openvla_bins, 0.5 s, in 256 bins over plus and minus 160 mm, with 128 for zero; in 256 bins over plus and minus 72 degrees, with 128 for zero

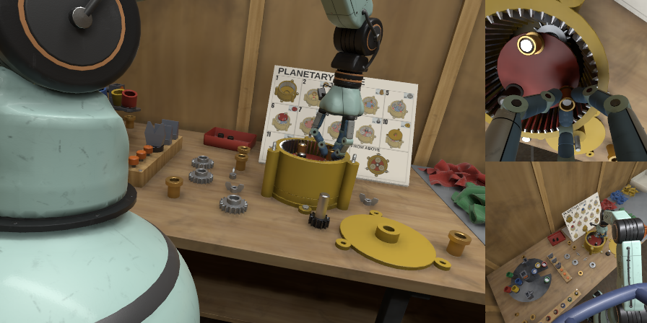R 205 -24 778, -12 93 35, 97 18 -14, 15, tips 0 -14 147, 14 7 147, -14 8 146. Base. Camera 342, 12 -93 -35

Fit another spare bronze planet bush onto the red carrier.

128 130 129 128 128 128 0 128 122 131 135 133 132 122 131 131 128 128 128
